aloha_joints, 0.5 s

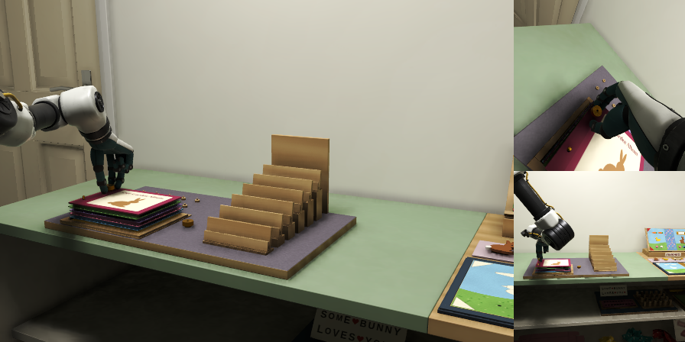R joints -19 37 112 23 -54 20, 367 -382 78, -1 0 -100, 100 -5 -1, 29, tips 15 24 124, 23 69 125, 6 69 125, -10 41 62, -22 41 55. Torso joints 432. Base. Camera -793 -989 400, 95 21 -23, 21 -98 -1
[-0.332, 0.644, 1.950, 0.397, -0.936, 0.341, 0.30, 0.015, 0.024, 0.124, 0.023, 0.069, 0.125, 0.006, 0.069, 0.125, -0.010, 0.041, 0.062, -0.022, 0.041, 0.055, 0.432, 0.000, 0.000, 0.000]

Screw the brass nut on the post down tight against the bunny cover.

[-0.198, 0.872, 1.785, 1.275, -1.015, -0.768, 0.31, 0.015, 0.024, 0.124, 0.024, 0.068, 0.125, 0.006, 0.069, 0.126, -0.010, 0.041, 0.063, -0.021, 0.040, 0.057, 0.432, 0.000, 0.000, 0.000]
